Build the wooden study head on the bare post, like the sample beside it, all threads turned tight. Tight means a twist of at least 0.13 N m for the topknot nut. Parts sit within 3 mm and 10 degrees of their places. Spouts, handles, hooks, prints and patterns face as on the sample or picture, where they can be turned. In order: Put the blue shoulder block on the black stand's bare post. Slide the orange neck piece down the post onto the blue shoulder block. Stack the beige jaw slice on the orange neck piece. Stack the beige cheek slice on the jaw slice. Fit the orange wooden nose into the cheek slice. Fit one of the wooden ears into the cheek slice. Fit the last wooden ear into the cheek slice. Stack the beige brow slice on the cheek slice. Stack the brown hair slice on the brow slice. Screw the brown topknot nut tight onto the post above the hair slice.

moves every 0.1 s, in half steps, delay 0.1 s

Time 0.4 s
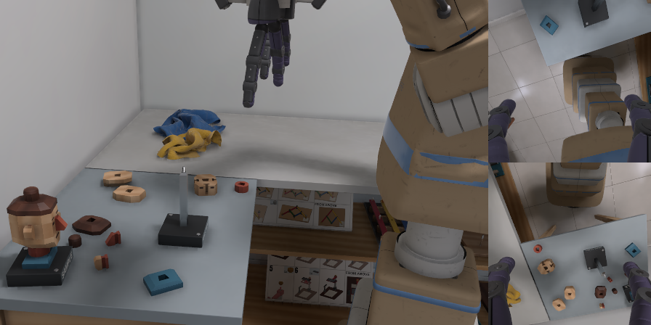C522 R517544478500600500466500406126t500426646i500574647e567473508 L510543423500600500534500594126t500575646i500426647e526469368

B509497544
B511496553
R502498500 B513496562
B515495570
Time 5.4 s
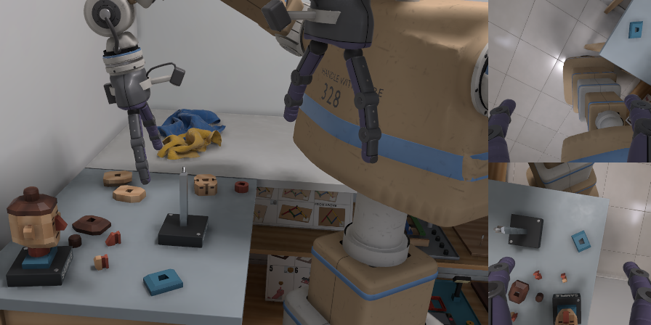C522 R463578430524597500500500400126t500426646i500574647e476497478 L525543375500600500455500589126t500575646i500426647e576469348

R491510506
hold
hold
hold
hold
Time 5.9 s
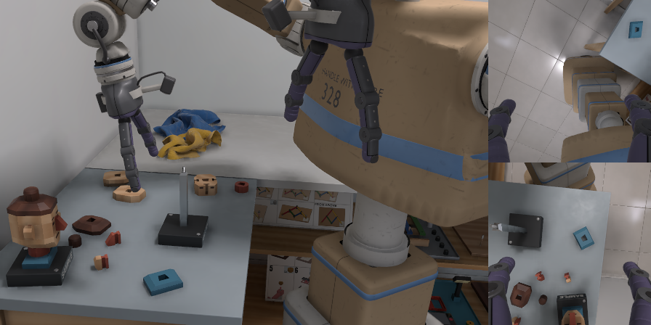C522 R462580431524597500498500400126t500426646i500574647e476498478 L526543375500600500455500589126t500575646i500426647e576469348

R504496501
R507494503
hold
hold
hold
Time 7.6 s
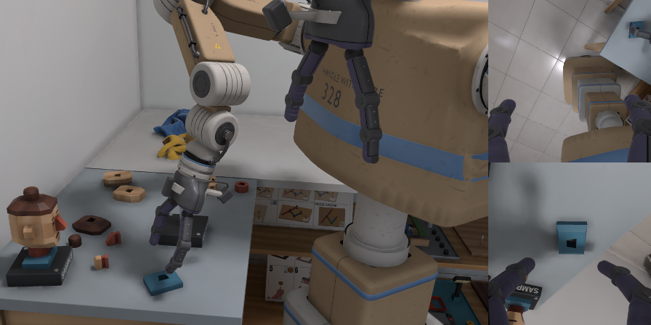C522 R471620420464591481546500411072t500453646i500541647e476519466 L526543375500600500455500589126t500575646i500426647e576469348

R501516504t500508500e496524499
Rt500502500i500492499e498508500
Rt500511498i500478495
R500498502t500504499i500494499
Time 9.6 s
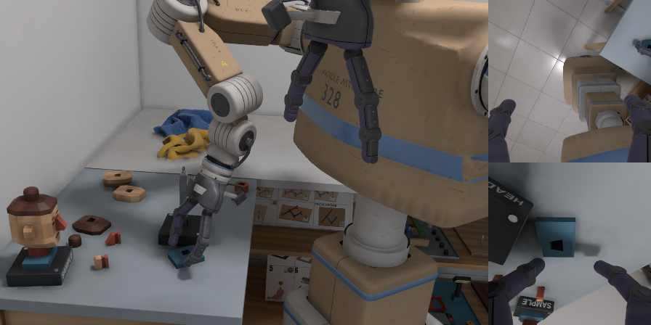C522 R477623435463591480548500412059t500462646i500537647e472521471 L526543375500600500455500589126t500575646i500426647e576469348

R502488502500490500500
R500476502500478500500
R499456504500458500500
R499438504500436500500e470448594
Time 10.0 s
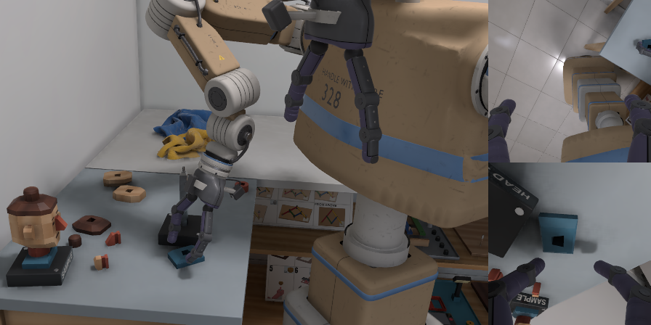C522 R477619435467591474561500421059t500462646i500537647e470517477 L526543375500600500455500589126t500575646i500426647e576469348

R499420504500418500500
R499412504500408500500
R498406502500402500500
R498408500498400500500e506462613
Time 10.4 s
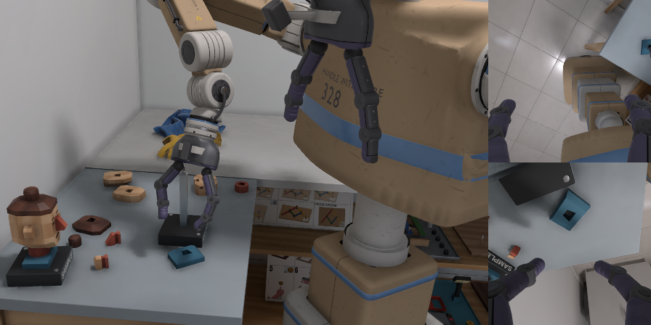C522 R477602435488591460596501472059t500462646i500537647e466506504 L525543375500600500455500589126t500575646i500426647e576469348

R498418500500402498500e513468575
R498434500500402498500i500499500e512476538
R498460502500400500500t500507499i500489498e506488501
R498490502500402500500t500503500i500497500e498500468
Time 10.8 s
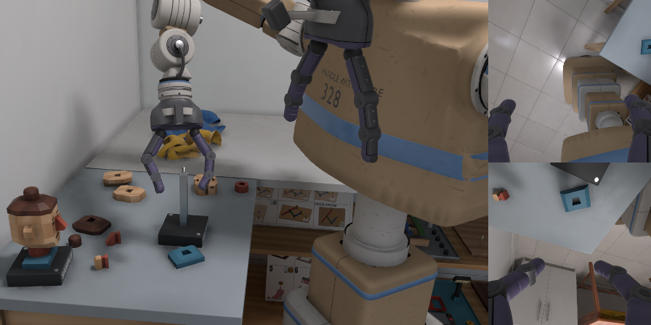C522 R477589436517591461591500541056t500463646i500536647e468500513 L525543375500600500455500589126t500575646i500426647e576469348

R501522504500400500500t500511498i500485497e489522443
R501548506500402500500t500499501i500503501e487538423
R504570507500404500500e491546406
R504582507500402502500i500507501e499554392
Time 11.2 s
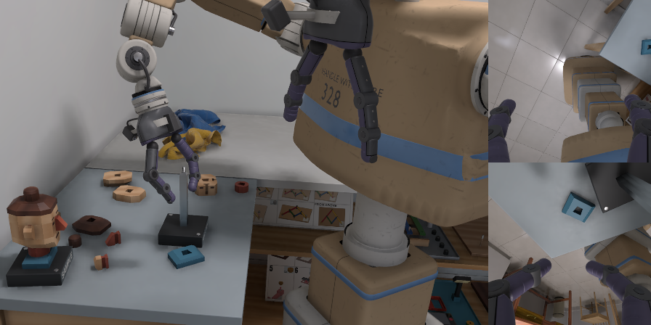C522 R477598437539590482543500591047t500467646i500531646e466506499 L525543375500600500455500589126t500575646i500426647e576469348

R505588507498402502500t500498500e508566386
R506586509498404502500i500501500e522574387
R506576509498412502500e531566398
R505566507500424502500e535560407
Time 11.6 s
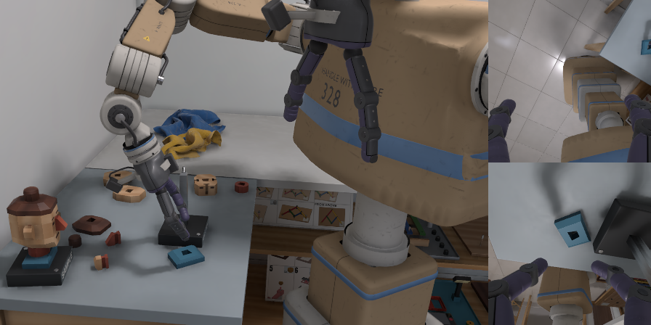C522 R477616440542590510475500597052t500465646i500534647e469520476 L525543375500600500455500589126t500575646i500426647e576469348

R505546505500446502500e530548435
R505530503500466502500e522534459
R501510504498484502500
R501502504
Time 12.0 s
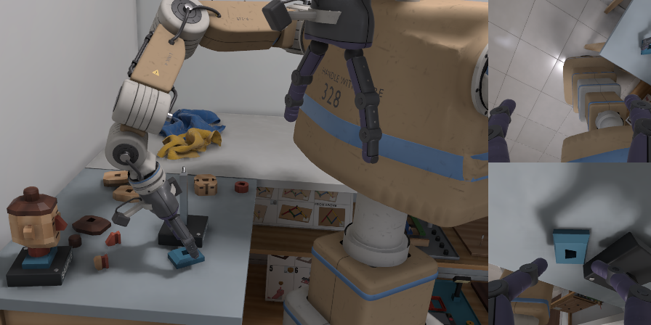C522 R478623440537591522449500586052t500465646i500534647e474527467 L526543375500600500455500589126t500575646i500426647e576469348

hold
hold
R502510502
R502524502t500506500i500494500e504534491
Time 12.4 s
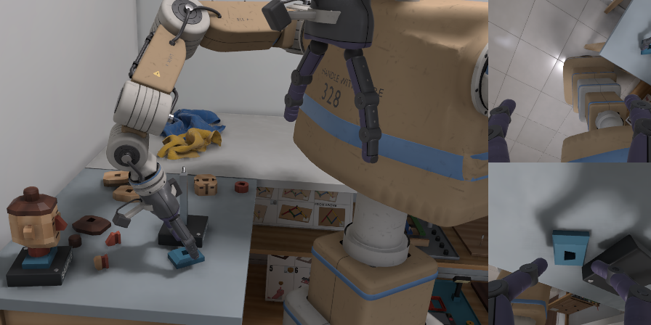C522 R478624440536591521449500586052t500465646i500534647e474527467 L526543375500600500455500589126t500575646i500426647e576469348

R503528504t500512500i500488500
R503520504t500512500i500488500
R500510502500500500500t500502499i500497499
Rt500506498i500489497
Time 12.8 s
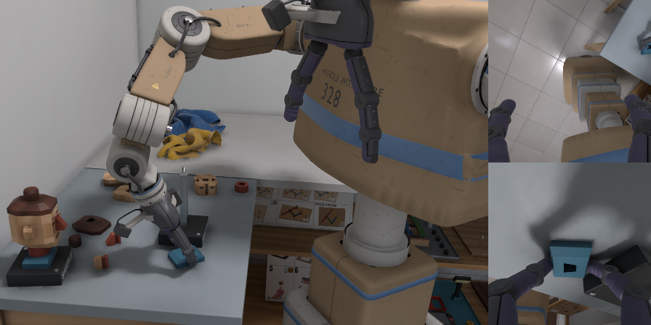C522 R478628440537591522449500586039t500473646i500528647e474532466 L526543375500600500455500589126t500575646i500426647e576469348

Rt500513495i500479493
Rt500517495i500475492
hold
R500492502e502492498 L503488504e491498494
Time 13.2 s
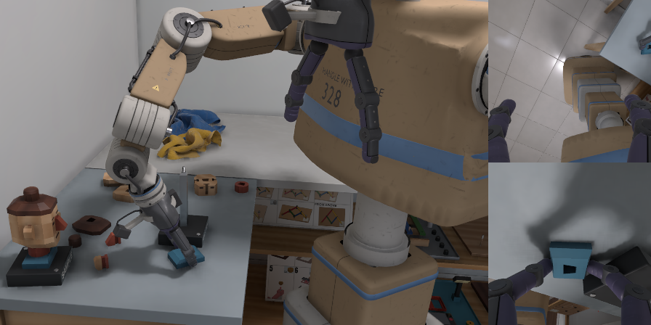C522 R478629440537590522449500586038t500473645i500527646e475533466 L526543375500600500455500589126t500575646i500426647e576469348

R500476502e504472497 L503472504e481490487
R502456502e505452497 L500454502e477480486
R503444504e504442499 L502444502e478472490
R503444504e504444499 L505446503e480470494
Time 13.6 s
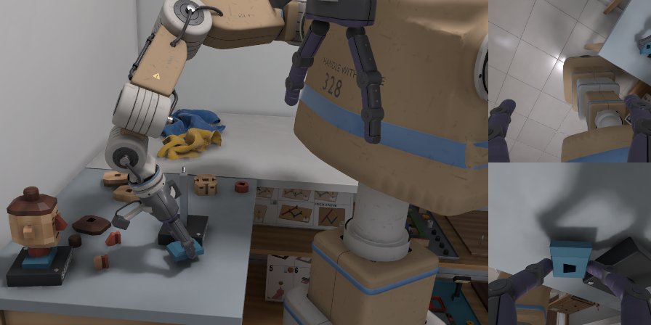C522 R477621440536591522449500586037t500473645i500527646e475523466 L526535375500600500455500589126t500575646i500426647e573465346

R503450504e505452497 L503454504e485468495
R502452502e505454495 L500454502e490462500
R502456502e505456495 L500456502e494460501
R503466504e507462493 L503466504e493464497
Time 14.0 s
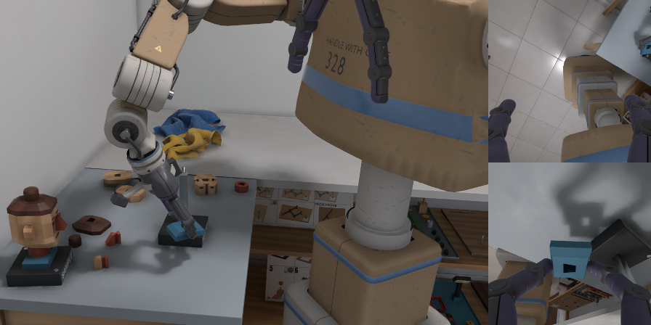C522 R477611440536591522449500586037t500473645i500527646e476513466 L526525375500600500455500589126t500575646i500426647e571457345

R503482504e507476493 L503482504e493478495
hold
hold
hold
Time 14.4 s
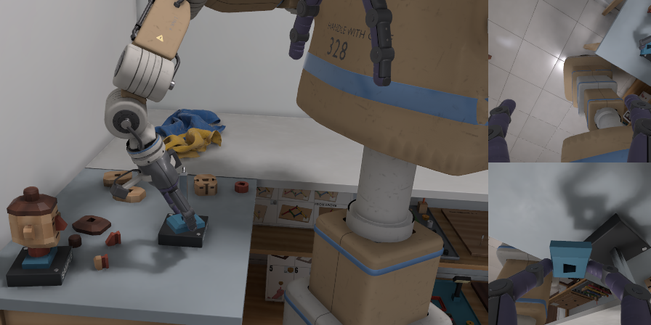C522 R478610440536591522449500586037t500473645i500527646e476509465 L526523375500600500455500589126t500575646i500426647e571455344

hold
R503486505500510500500
R502472508500524500500e480498533
R499454515500546500500e458492565
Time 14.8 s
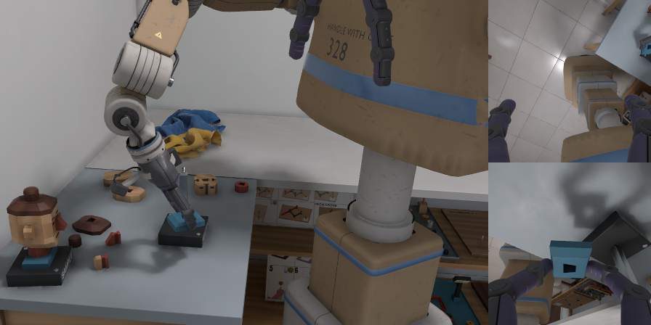C522 R478607441538591519456500590037t500473645i500527646e474508469 L526523375500600500455500589126t500575646i500426647e571454344

R500434520500568500500e445484605
R499416525500584498500
R499408527500592498500
R499404527500600498500
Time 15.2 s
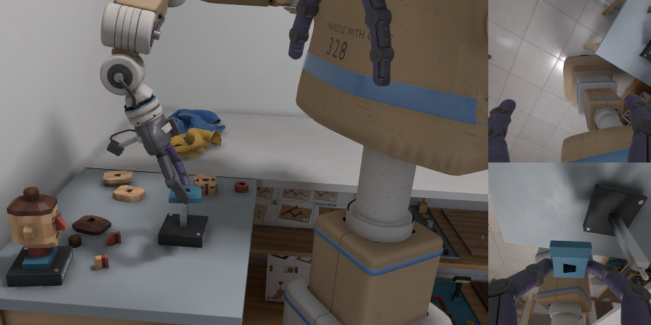C522 R477591444542591495512500599037t500473645i500527646e464504496 L525523375500600500455500589126t500575646i500426647e571454344

R502410528500602498500
R500428533502602498500
R502454538502600498500e518500621
R501486545500600498500e526512611
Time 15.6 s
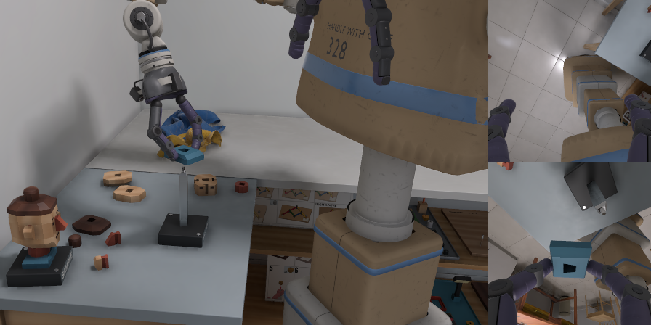C522 R476577450527591468575501566037t500473645i500527646e465503526 L526523375500600500455500589126t500575646i500426647e571454344

R502514551499598496500e531522596
R501538555499590496500
R500548549500574498500
R501540536500554498500
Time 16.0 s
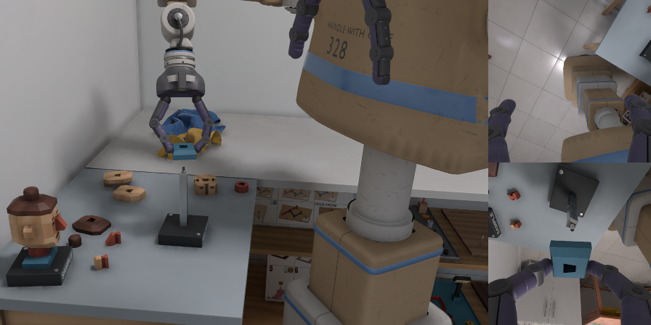C522 R475583461503590457600500508037t500473645i500527646e471509543 L525523375500600500455500589126t500575646i500426647e571454344

R502526522502534500500
R502510510502516500500
hold
hold
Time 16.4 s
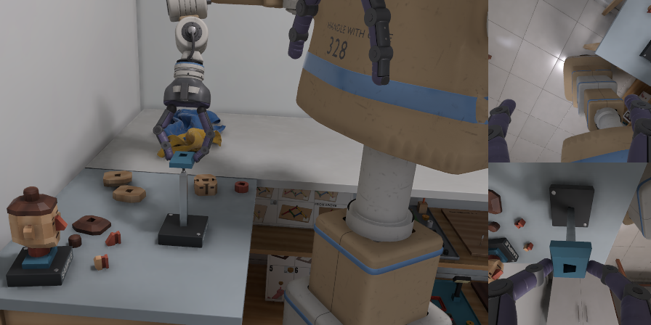C522 R475587464497590458600499492037t500473645i500527646e473511546 L525523375500600500455500589126t500575646i500426647e570454344

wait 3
R504498497
hold
hold
R502496500
hold
R502498500
R502508498
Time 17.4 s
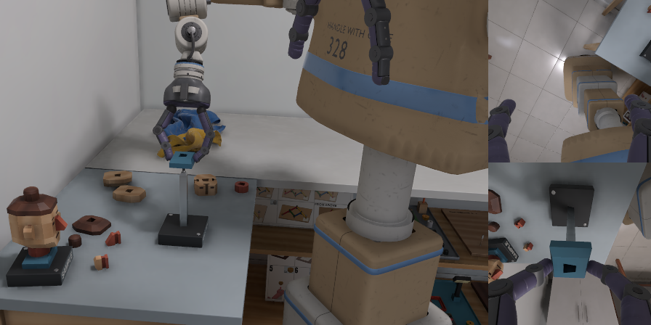C522 R475587464497590458600499492037t500473645i500527646e472511545 L525523375500600500455500589126t500575646i500426647e570454344

R504518497500500502500
R504526499
R502530500
R502542500498500500500
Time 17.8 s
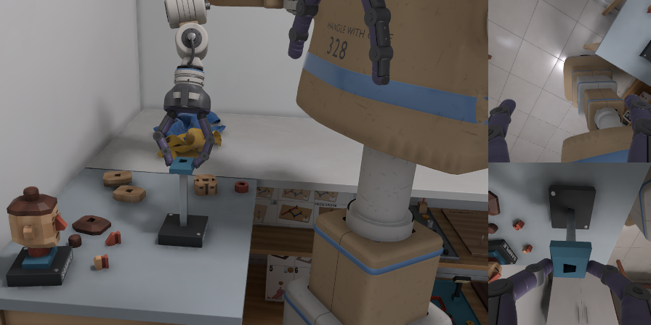C522 R475592463497591458600500492037t500473645i500527646e472514545 L525523375500600500455500589126t500575646i500426647e570454344

R504552499
R502560502
R502564500
R502568500
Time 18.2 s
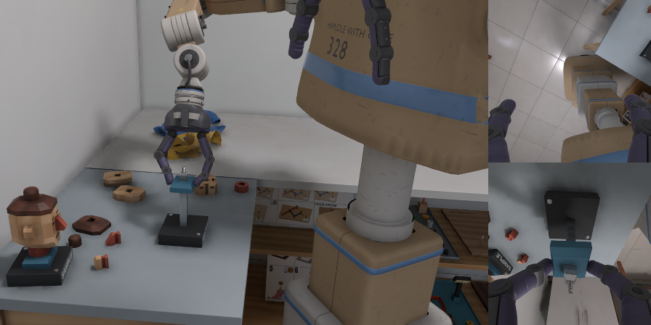C522 R475604463497590457600500492037t500473645i500527646e473521544 L525523375500600500455500589126t500575646i500426647e571454344

R502566500e500532488
R502558500
R502550500t500512497i500481495
R502536502t500504499i500493499
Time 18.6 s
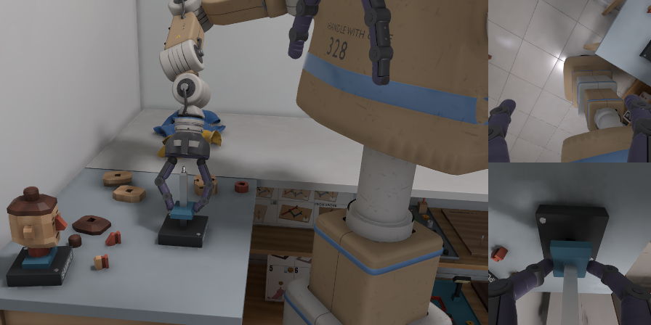C522 R475618463497590457600500492037t500473645i500527646e473528542 L525523375500600500455500589126t500575646i500426647e571454344

R502518500t500499500i500501500
R502506500t500497500i500503500
Rt500495500i500505500
Rt500492500i500507500
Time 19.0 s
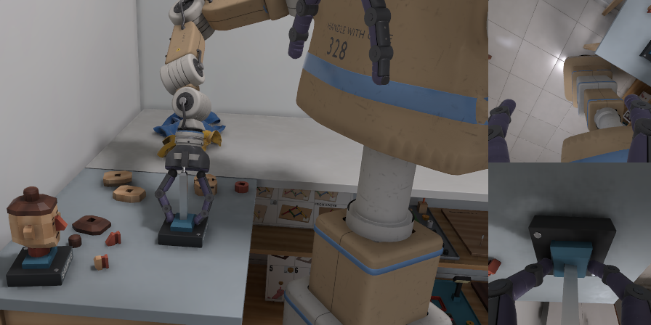C522 R475622463497590457600500492042t500471646i500530647e473530541 L525523375500600500455500589126t500575646i500426647e571454344

R502498500
Rt500496500i500503500
R502496502
R504488507
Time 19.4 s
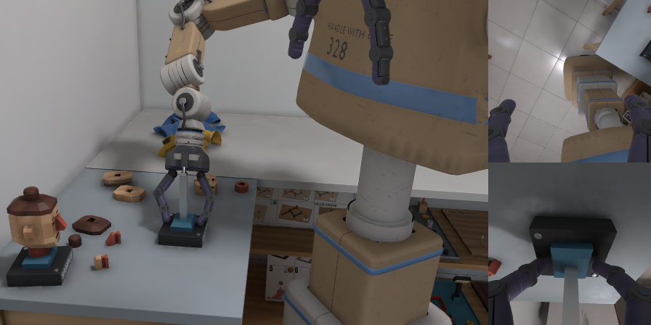C522 R474622463496590457600500492055t500464646i500535647e473530541 L525523375500600500455500589126t500575646i500426647e571454344

R504478520502500502500
R508468541506498501500
R511464563512494500500t500493500i500507500
R515468585520488498500t500487500i500513500
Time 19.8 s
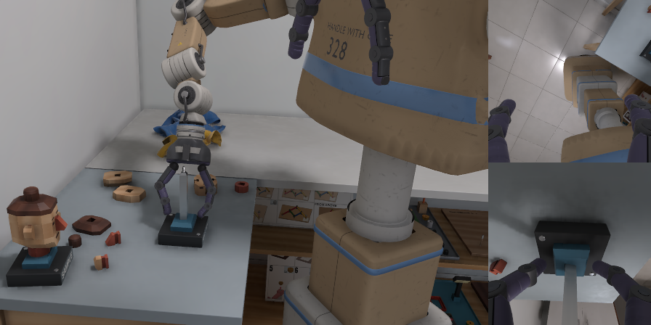C522 R475618470496591460600501493055t500464646i500535647e476525548 L525523375500600500455500589126t500575646i500426647e571454344

R518474600528484498500i500512500
R522476608535482499500
R521476606535482501500
R520478602533484502500
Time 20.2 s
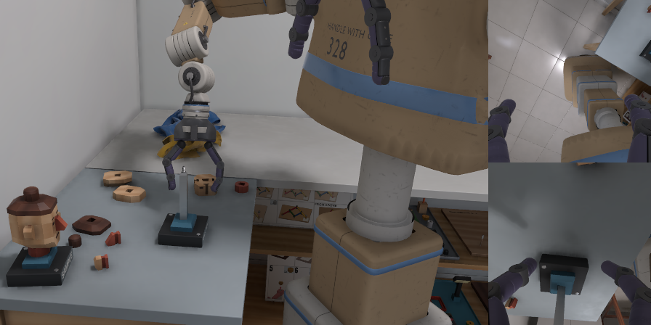C522 R479612491500598478600501504079t500452646i500547647e480518555 L525523375500600500455500589126t500575646i500426647e571454344

R519484594531486502500
R515498576527488501500
R513512553518490500500
R507522527510494500500
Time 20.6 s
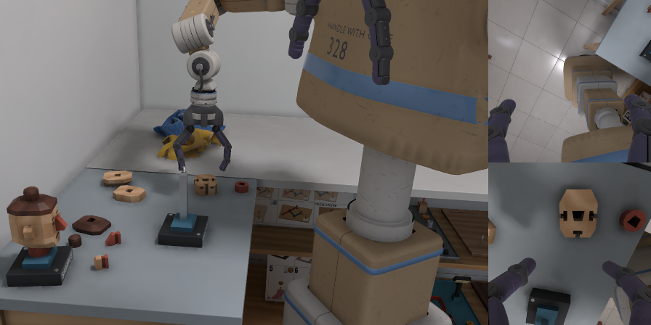C522 R482611509500600497599500514080t500451646i500548647e483517559 L526523375500600500455500589126t500575646i500426647e571454344

R504522509
R502512502502500502500
hold
R502498500
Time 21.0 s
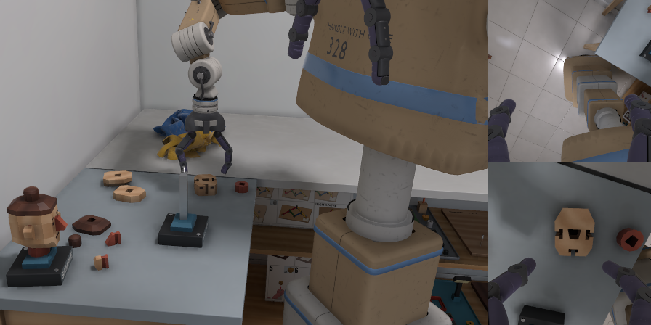C522 R482615512500600500599500515080t500451646i500548647e482518558 L525523375500600500455500589126t500575646i500426647e571454344

hold
R504498499500498500500t500508500i500493500
R511498502496490499500t500513500i500488500
R520498506491476498500i500488500
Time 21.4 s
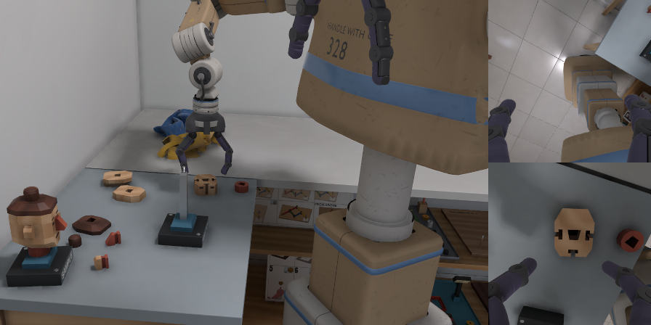C522 R483615512500600499598500518069t500457646i500543647e483518559 L525523375500600500455500589126t500575646i500426647e571454344

R533498514487456496500t500501500i500498500 L504498499
R547500521480436494500t500505500i500491499
R556502524477422486500t500504500i500496500
R558504525476416482500t500507500i500490499
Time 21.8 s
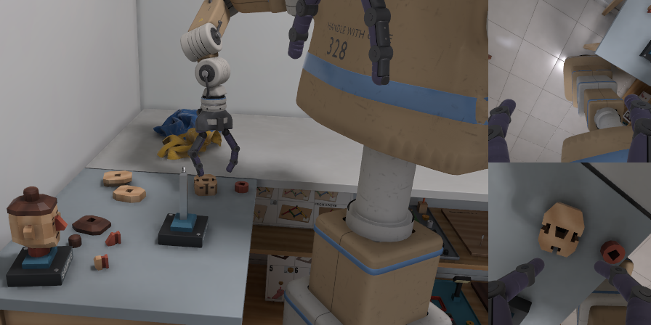C522 R491616515509599488583499556053t500465646i500534646e493516568 L526523375500600500455500589126t500575646i500426647e571454344

R558504523477410478500t500501500i500499500
R553506522481412477500t500500501
R544516516487420478500t500499500
R531528510492434479500e444522454
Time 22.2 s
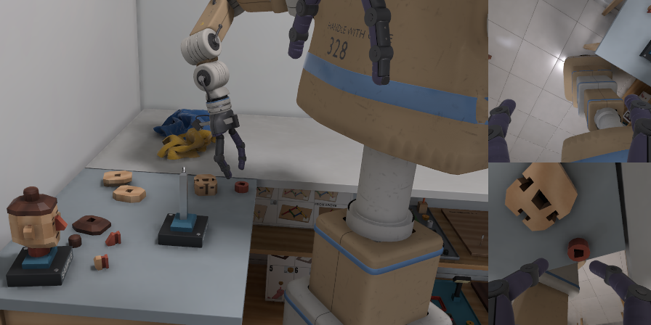C522 R503618520532594488535500594049t500466646i500532646e493517567 L525523375500600500455500589126t500575646i500426647e570455344

R515528505497454484500e448518455
R504520501498472492500
R504510499
hold
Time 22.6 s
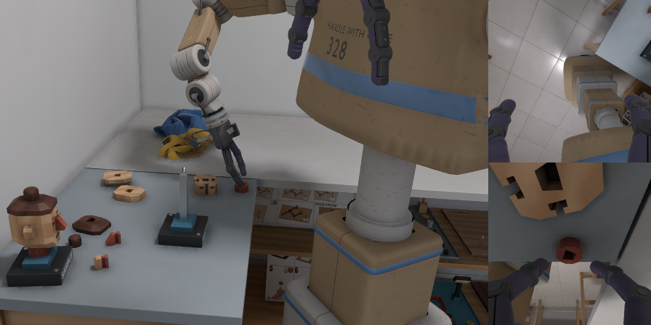C522 R505623521542591495512500599050t500466646i500533646e485520560 L525523375500600500455500589126t500575646i500426647e571454344

R502498500
hold
R502500500
R502512500
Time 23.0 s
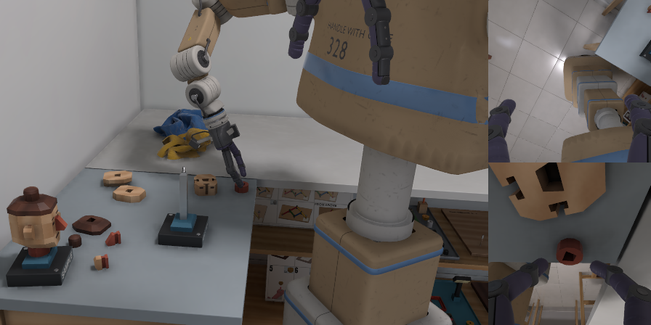C522 R505623521542591494512500599050t500466646i500533646e485520560 L525523375500600500455500589126t500575646i500426647e571454344

R502522500t500507500i500493500
R502522500t500512500i500489500
R502518500t500512500i500489500
Rt500512500i500489500
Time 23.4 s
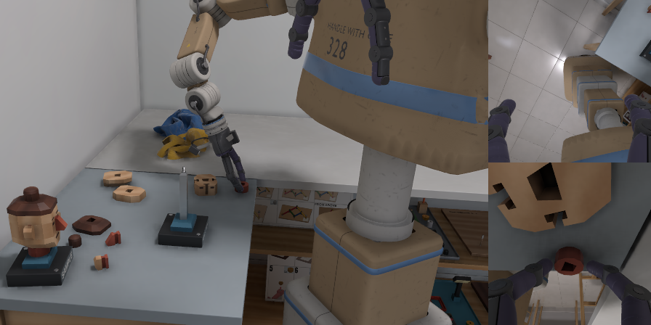C522 R505628521542591495512500599032t500476646i500525646e484523558 L525523375500600500455500589126t500575646i500426647e571454344

Rt500502499i500496499
Rt500507497i500487496
Rt500513494i500477491
Rt500515494i500477491
Rt500517494i500476491
R504490499
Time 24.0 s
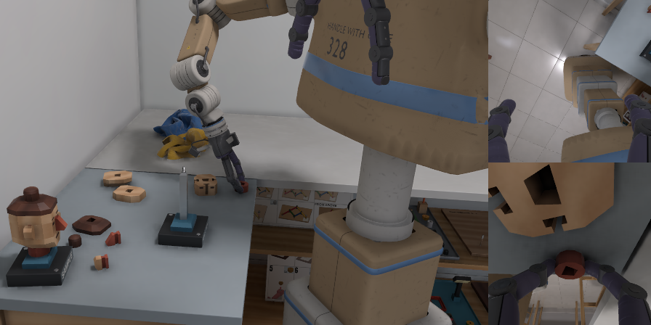C522 R504629521542591495512500599029t500477645i500523646e484523558 L525523375500600500455500589126t500575646i500426647e570454344

R504480497500502500500
R498464490500508500500
R489450478500516500500
R482442461500530500500
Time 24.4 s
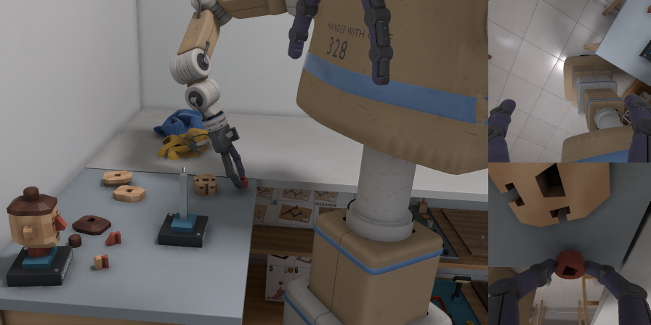C522 R503622519541591492518500598029t500478645i500523646e486520561 L525523375500600500455500589126t500575646i500426647e571454344

R472440440500544500500
R463438428500554500500
R460434420500560500500
R461432418500564500500
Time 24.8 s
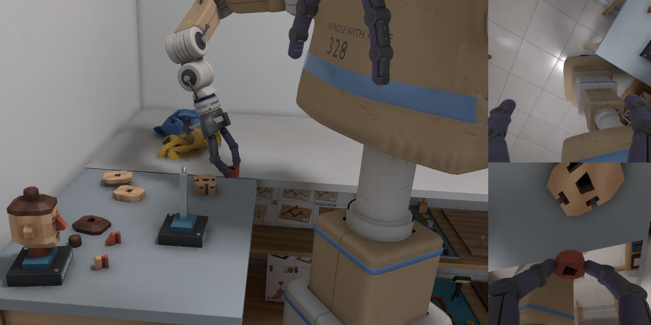C522 R496610504535591478552500585029t500478645i500523646e487516562 L525523375500600500455500589126t500575646i500426647e570454344

R461432416500564500500
R461434418500562500500
R461434418500562500500
R461434416500562500500
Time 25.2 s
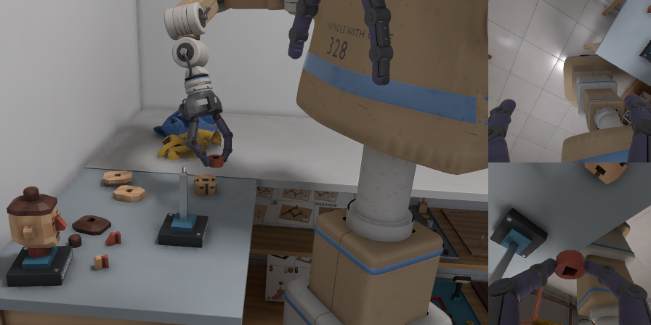C522 R487596487521591465584500554029t500478645i500523646e484514560 L525523375500600500455500589126t500575646i500426647e570454344

R460438414498560500500e459478459
R461454416498548500500
R464476422500532500500
R471492436500518498500
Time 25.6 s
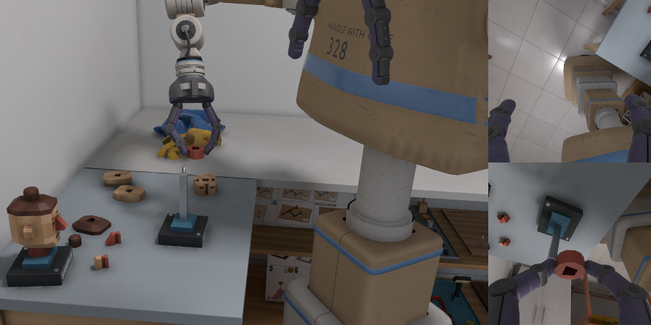C522 R478587469508591460598501522029t500478645i500523646e475510549 L525523375500600500455500589126t500575646i500426647e571454344

R482500459
R492502479
hold
hold
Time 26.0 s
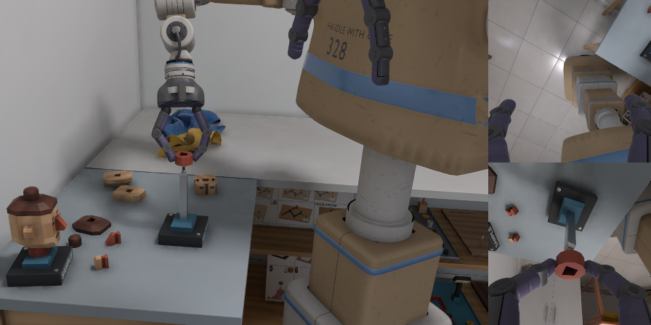C522 R475587464508591460598500519029t500478645i500523646e472510544 L525523375500600500455500589126t500575646i500426647e571454344

hold
hold
hold
R502508498
R502522500498502500500
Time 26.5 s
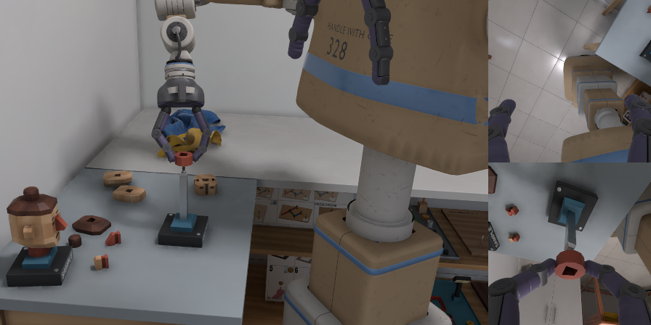C522 R474588463508591459598500519029t500478645i500523646e472511544 L525523375500600500455500589126t500575646i500426647e571454344

R502530500
R502534500
R502546500
R502560500
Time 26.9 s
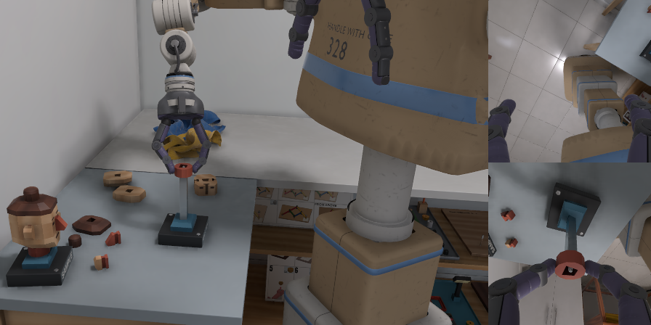C522 R474597463508591459598500518029t500478645i500523646e472515544 L525523375500600500455500589126t500575646i500426647e571454344

R502570500
R502572500
R502568500
R502560500t500512496i500481494
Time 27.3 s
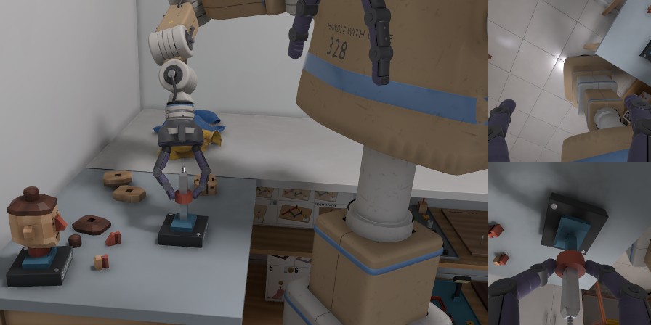C522 R474612463508591459598500518029t500478645i500523646e472524541 L525523375500600500455500589126t500575646i500426647e571454344

R502542500t500504499i500494499e498518488
R502522500t500499500i500501500
R502508500t500497500i500503500
Rt500495500i500504500
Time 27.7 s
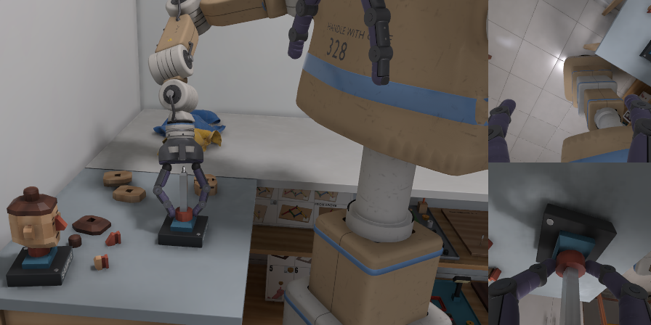C522 R474618463508591459598500518033t500476646i500525646e472526540 L525523375500600500455500589126t500575646i500426647e571455344

Rt500492500i500506500
hold
Rt500496500i500503500
R502494502
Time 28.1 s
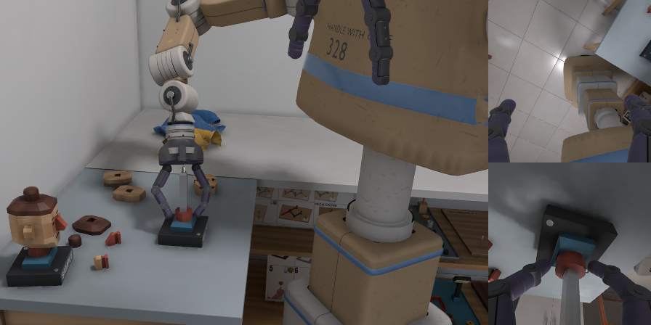C522 R474618463507591459598500518046t500469646i500531646e472526540 L525523375500600500455500589126t500575646i500426647e571455344

R500486510
R498476519
R495472525504502501500
R488472533511506502500t500493500i500508500
